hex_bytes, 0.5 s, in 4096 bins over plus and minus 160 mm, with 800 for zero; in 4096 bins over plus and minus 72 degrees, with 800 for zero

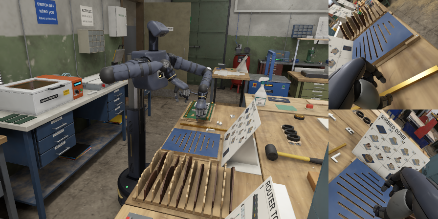R 111 382 1296, 0 100 0, 98 0 -21, 19, tips 15 23 125, 15 71 125, 6 44 74, -10 40 66, -21 39 59. L 253 588 1544, -2 100 -4, 24 5 97, 14, tips 15 -26 124, 15 -68 126, 6 -44 74, -10 -40 66, -21 -39 60. Base. Camera 653, 1 32 95, 100 -2 0

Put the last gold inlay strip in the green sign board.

800800800800800800CB98008008008008008008008008008008008008008008008007908567FF7FC853D92800800800800800800800800800800800800800800800800800800
